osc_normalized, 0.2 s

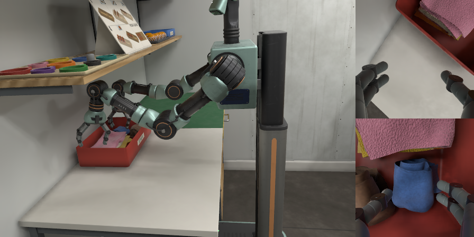R 699 -258 70, 14 0 -99, 99 0 14, 72, tips 0 -45 146, 12 44 146, -12 44 146. L 650 175 158, 24 5 -97, -78 -58 -22, 86, tips 0 52 146, 12 -51 147, -12 -51 147. Base. Camera 74 1245 630, 17 -93 -32, -98 -16 -7

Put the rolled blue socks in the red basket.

[-0.013, -0.003, 0.125, 0.005, -0.014, 0.000, -0.14, 0.000, 0.000, 0.000, 0.000, 0.000, 0.000, 0.000, 0.000, 0.000, 0.000, 0.000, 0.000, 0.000, 0.000, 0.000, -0.37, 0.000, 0.000, 0.000, 0.000, 0.000, 0.000, 0.000, 0.000, 0.000, 0.000, 0.000, 0.000]
